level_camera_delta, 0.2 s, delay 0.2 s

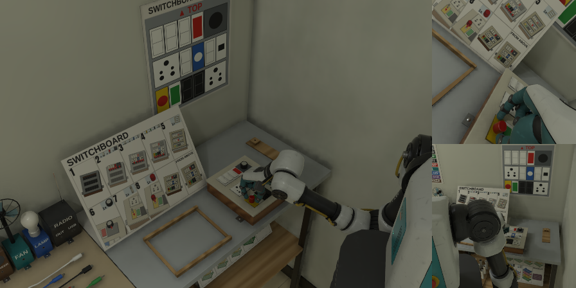R 116 975 947, -2 100 1, -71 -2 71, 9, tips 9 30 124, 22 63 125, 6 45 69, -10 41 62, -22 41 56. Base. Camera 1051, 0 63 78, 100 0 0

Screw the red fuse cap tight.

R500500500500500500491t502517498i500482496m500500500r500500500l500500500 B500500500
